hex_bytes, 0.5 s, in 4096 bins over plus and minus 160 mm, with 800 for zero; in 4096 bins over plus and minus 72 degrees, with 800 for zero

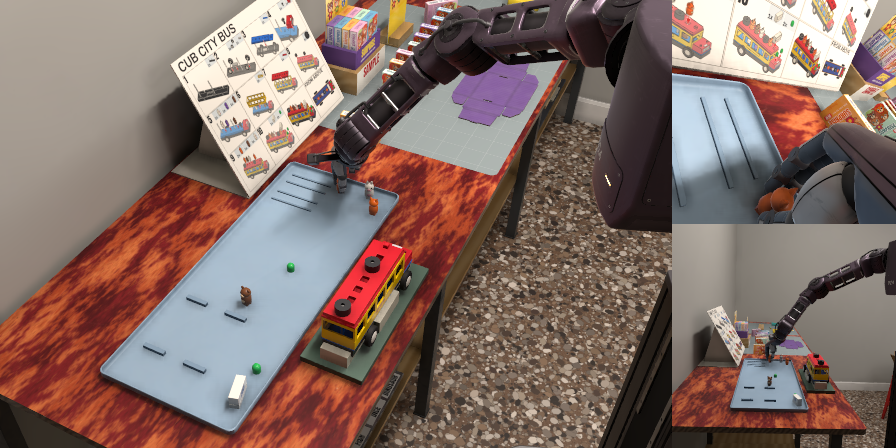R 14 960 1222, 0 100 0, -12 0 99, 12, tips 12 24 105, 20 48 106, 5 49 106, -8 34 55, -18 32 50. Base. Camera 987, 0 66 75, 100 0 0

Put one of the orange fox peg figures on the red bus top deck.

8147266918027FF7B2FFF80382B7F57FC7DC7F48017DB7F58017FF7E080A8017E7800800800
